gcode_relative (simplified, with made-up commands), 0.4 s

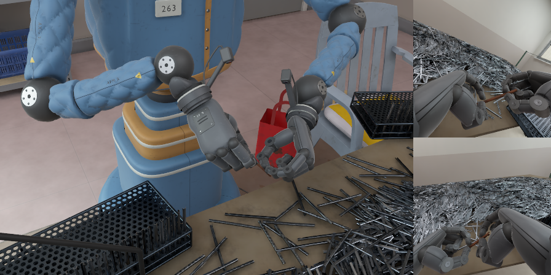R 573 -79 118, 26 58 -77, 90 -43 -1, 0, tips 17 36 107, 24 53 108, 6 44 66, -13 41 59. L 583 -45 82, 0 -89 -47, -100 0 0, 0, tips 17 -35 108, 24 -53 110, 6 -45 65, -13 -42 58. Camera 997 -415 586, -68 39 -62, 48 88 3

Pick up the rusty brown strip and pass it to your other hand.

T1 G91 G1 X0.0 Y0.0 Z0.0 A0.0 B0.0 C0.0 S0.5
T2 G91 G1 X0.0 Y0.0 Z0.0 A0.0 B0.0 C0.0 S5.4
T2 M100 (thumb) 0.0 3.5 0.0
T2 M100 (index) 1.1 -8.2 -0.1
T2 M100 (middle) 0.0 1.2 7.5
T2 M100 (ring) -0.1 0.9 5.9
